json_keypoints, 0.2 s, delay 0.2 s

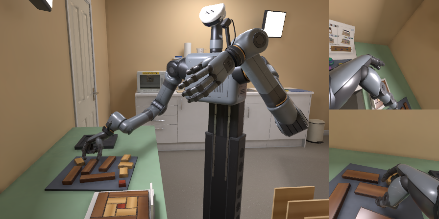R 531 -406 58, 40 26 -88, 48 -87 -4, 29, tips 17 15 124, 26 78 125, 6 44 75, -13 40 67. L 584 180 469, 25 -87 -43, -84 -42 35, 96, tips 17 13 122, 29 -106 123, 6 -107 125, -18 -107 121. Base. Camera 1163 553 524, -77 -61 -20, -62 78 0
{"right": {"points": [482.6, -437.7, 163.6, 518.8, -384.5, 59.4, 542.5, -427.6, 57.3], "thumb": [17.0, 15.0, 123.5], "index": [26.3, 77.7, 124.9], "middle": [5.6, 43.8, 74.9], "ring": [-13.1, 40.2, 67.2]}, "left": {"points": [554.4, 283.4, 521.3, 535.6, 155.4, 489.1, 633.2, 203.7, 449.1], "thumb": [16.8, 12.6, 122.0], "index": [29.1, -106.0, 123.5], "middle": [5.6, -106.9, 124.6], "ring": [-18.0, -107.0, 121.0]}, "base": [0.0, 0.0, 0.000]}

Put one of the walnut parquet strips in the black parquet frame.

{"right": {"points": [493.4, -432.2, 157.8, 529.5, -379.1, 53.5, 553.3, -422.2, 51.4], "thumb": [17.2, 15.4, 123.5], "index": [26.2, 77.9, 124.9], "middle": [5.6, 43.8, 74.2], "ring": [-13.1, 40.3, 67.5]}, "left": {"points": [554.8, 283.5, 521.0, 536.0, 155.5, 488.9, 633.5, 203.8, 448.8]}, "base": [-0.3, 0.0, 0.000]}
